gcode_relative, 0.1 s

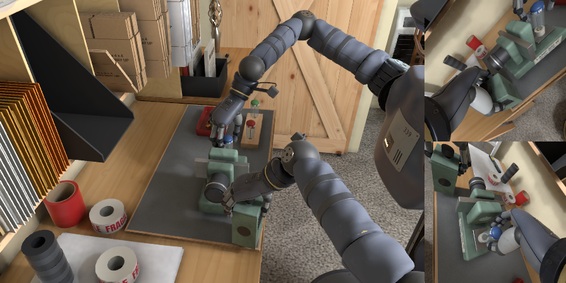R 547 -104 147, 0 0 -100, 75 66 0, 36, tips 15 21 124, 24 73 126, 6 72 125, -9 40 66, -21 39 60. L 491 137 126, 0 0 -100, -95 31 0, 53, tips 15 -13 124, 21 -81 125, 3 -82 125, -14 -82 121, -28 -81 109. Base. Camera 520 702 751, 7 -80 -60, -100 -6 -4

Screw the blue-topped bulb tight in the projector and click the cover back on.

T1 G91 G1 X0.0 Y0.0 Z0.0 A0.0 B0.0 C0.0 S26.1
T2 G91 G1 X0.0 Y0.0 Z0.0 A0.0 B0.0 C0.0 S38.2
